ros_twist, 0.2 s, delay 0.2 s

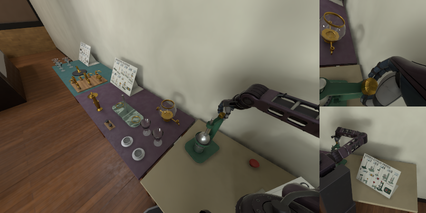R 428 -431 291, -10 3 -100, 95 -30 -10, 35, tips 12 15 104, 20 63 106, 5 63 105, -8 34 55, -18 33 49. Base. Head -14 43. Camera 130 -24 713, 71 -18 -68, -25 -97 0

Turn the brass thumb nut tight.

twist: {linear: {x: 0.001, y: -0.001, z: 0.003}, angular: {x: -0.04, y: -0.01, z: 1.81}}
gripper: {position: 0.035}
thumb: {thumb_x: 0.000, thumb_y: 0.000, thumb_z: 0.000}
index: {index_x: 0.000, index_y: 0.000, index_z: 0.000}
middle: {middle_x: 0.000, middle_y: 0.000, middle_z: 0.000}
ring: {ring_x: 0.000, ring_y: 0.000, ring_z: 0.000}
little: {little_x: 0.000, little_y: 0.000, little_z: 0.000}
cmd_vel: {linear: {x: 0.000, y: 0.000}, angular: {z: 0.00}}
head: {pan: 0.00, tilt: 0.00}
